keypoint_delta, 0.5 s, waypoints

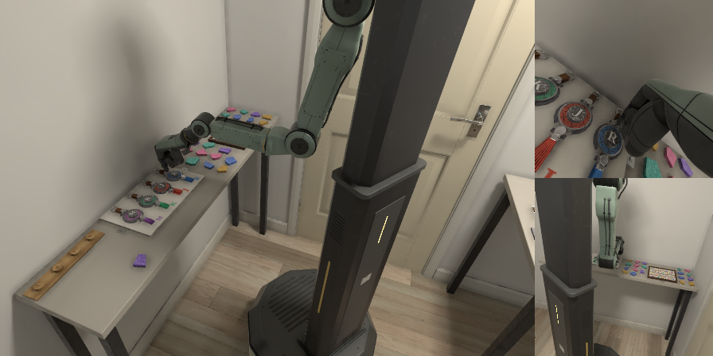R -358 750 1041, -17 98 5, -94 -18 31, 0, tips 27 53 96, 23 59 149, 8 52 90, -13 48 80. Base. Camera 787, 2 60 80, 100 -3 0

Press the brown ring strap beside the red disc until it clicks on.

R473492434501501500501501497t500499500i500498499m500500500r500500500 B500500500
